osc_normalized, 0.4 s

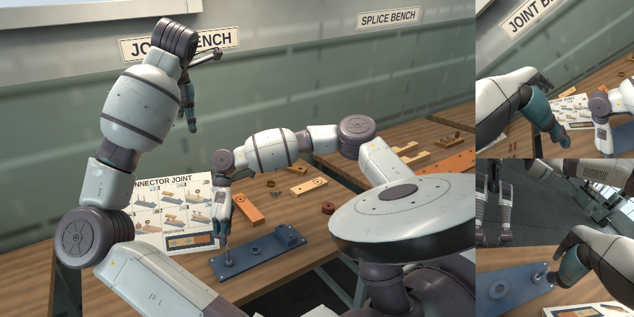R 634 129 1000, -5 4 -100, -76 64 6, 19, tips 21 31 153, 23 85 155, 9 54 92. L 719 183 1408, 0 0 -100, -100 0 0, 119, tips 21 14 152, 30 -130 154, 6 -130 154. Base. Camera -76 387 1702, 80 -37 -48, -45 -89 -7

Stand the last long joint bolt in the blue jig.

[0.296, -0.296, 0.026, 0.431, 0.213, -0.405, 0.68, 0.000, 0.000, 0.000, -0.006, -0.002, 0.000, 0.000, 0.000, 0.000, 0.000, 0.000, 0.000, 0.000, 0.000, 0.000, -1.00, 0.000, 0.000, 0.000, 0.000, 0.000, 0.000, 0.000, 0.000, 0.000, 0.000, 0.000, 0.000]
